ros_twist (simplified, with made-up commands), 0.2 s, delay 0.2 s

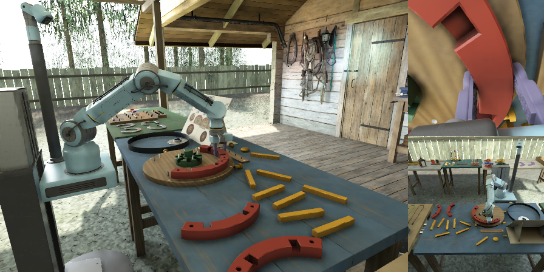R 619 -242 42, 0 0 -100, 100 -2 0, 37. Base. Camera 83 -1197 413, 43 87 -25, 89 -45 -3

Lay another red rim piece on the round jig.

twist: {linear: {x: 0.000, y: 0.000, z: 0.000}, angular: {x: 0.00, y: 0.00, z: 0.00}}
gripper: {position: 0.052}
cmd_vel: {linear: {x: 0.000, y: 0.000}, angular: {z: 0.00}}
